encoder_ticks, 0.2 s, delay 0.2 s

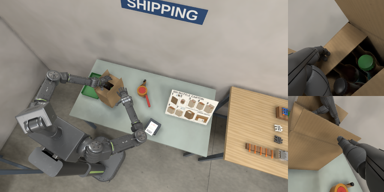R joints 49 36 -65 96 54 -51 6, 537 -63 1047, 3 4 -100, 66 75 6, 25, tips 46 87 63, 22 120 81, 4 129 86, -15 122 82, -34 103 72. L joints 78 35 -115 85 36 -40 79, 591 158 986, 1 0 -100, -99 11 -1, 81, tips 13 31 88, 18 -108 91, 3 -103 94, -11 -111 87, -26 -106 69. Torso joints 932. Base. Camera 126 -495 2370, 35 19 -91, 49 -87 0
2604,2456,1305,3145,2663,1465,2115,25,46,87,63,22,120,81,4,129,86,-15,122,82,-34,103,72,2932,2447,741,3014,2460,1598,2949,81,13,31,88,18,-108,91,3,-103,94,-11,-111,87,-26,-106,69,932,0,0,2048

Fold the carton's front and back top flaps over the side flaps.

2605,2444,1303,3140,2654,1461,2123,25,46,87,63,22,120,82,4,128,87,-15,122,82,-34,103,72,2927,2446,740,3010,2459,1601,2951,81,14,32,89,18,-110,90,3,-106,93,-11,-111,87,-26,-106,69,932,0,0,2048
